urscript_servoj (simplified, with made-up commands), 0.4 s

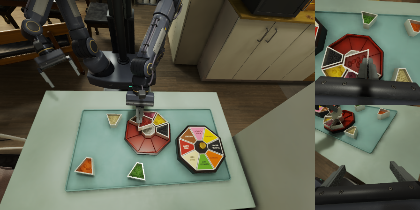R joints 9 -25 -8 130 25 46 111, 340 -231 911, 58 45 -68, 56 -82 -7, 110. L joints -40 21 -23 101 -33 33 34, 544 108 886, 59 -5 -81, -8 -100 0, 2. Torso joints 319. Base. Camera 841 103 1479, -53 13 -84, 7 99 10
right: servoj([0.1617, -0.4351, -0.1316, 2.2636, 0.4320, 0.8042, 1.9372])
right: rq_move(0)
left: servoj([-0.7061, 0.3674, -0.3974, 1.7689, -0.5756, 0.5847, 0.5949])
left: rq_move(251)
set_torso([0.319])
set_base([0.000, 0.000, 0.0000])

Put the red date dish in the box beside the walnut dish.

right: servoj([0.1611, -0.4347, -0.1326, 2.2635, 0.4327, 0.8048, 1.9362])
left: servoj([-0.7691, 0.4773, -0.3852, 1.7062, -0.5824, 0.5899, 0.6861])
left: rq_move(255)
set_base([0.000, 0.000, -0.0004])
